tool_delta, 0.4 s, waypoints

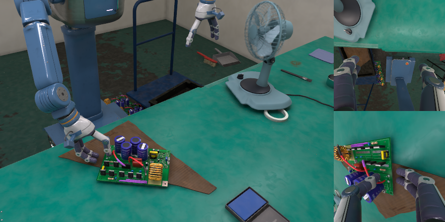R -176 677 664, 50 87 -5, -86 50 7, 34, tips 0 -28 147, 12 23 147, -12 23 147. L 167 460 1115, 0 100 0, -78 0 -63, 126, tips 0 75 145, 12 -74 147, -12 -74 147. Camera 713, 3 60 80, 100 -5 0

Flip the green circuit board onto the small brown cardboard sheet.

R501515450503500501490t500507499i500497500m500498500 L500500500500500500500
